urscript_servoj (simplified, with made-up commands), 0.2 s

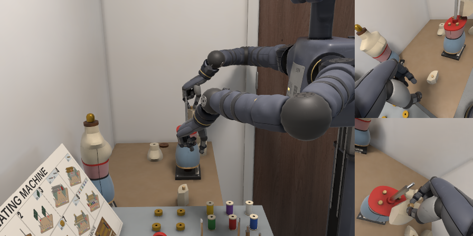R joints 79 70 -77 132 54 -83 73, 468 -271 301, -1 0 -100, 98 -19 -1, 1, tips 15 36 124, 16 58 125, 6 45 63, -10 43 56, -22 42 51. L joints 85 59 -94 122 75 -46 37, 461 121 262, -15 -21 -97, -82 57 0, 10, tips 14 -29 124, 15 -66 126, 6 -44 74, -10 -40 66, -21 -39 60. Torso joints 716. Base. Camera 488 1152 680, 3 -96 -29, -100 -2 -3
right: servoj([1.3704, 1.2244, -1.3448, 2.3109, 0.9338, -1.4510, 1.2814])
right: rq_move(254)
right: set_thumb([0.015, 0.036, 0.124])
right: set_index([0.016, 0.058, 0.125])
right: set_middle([0.006, 0.045, 0.063])
right: set_ring([-0.010, 0.043, 0.056])
right: set_little([-0.022, 0.042, 0.051])
left: servoj([1.4827, 1.0377, -1.6341, 2.1309, 1.3176, -0.8027, 0.6396])
left: rq_move(227)
left: set_thumb([0.014, -0.029, 0.124])
left: set_index([0.015, -0.066, 0.126])
left: set_middle([0.006, -0.044, 0.074])
left: set_ring([-0.010, -0.040, 0.066])
left: set_little([-0.021, -0.039, 0.060])
set_torso([0.716])
set_base([0.000, 0.000, 0.0000])

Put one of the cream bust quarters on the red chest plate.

right: servoj([1.3690, 1.2146, -1.3459, 2.3077, 0.9261, -1.4545, 1.2888])
right: rq_move(255)
right: set_thumb([0.016, 0.044, 0.122])
right: set_index([0.017, 0.050, 0.122])
right: set_middle([0.006, 0.045, 0.062])
right: set_little([-0.021, 0.041, 0.051])
left: servoj([1.4831, 1.0369, -1.6340, 2.1319, 1.3166, -0.8036, 0.6414])
left: set_index([0.015, -0.065, 0.126])
left: set_little([-0.022, -0.039, 0.059])
set_base([0.000, 0.000, 0.0003])
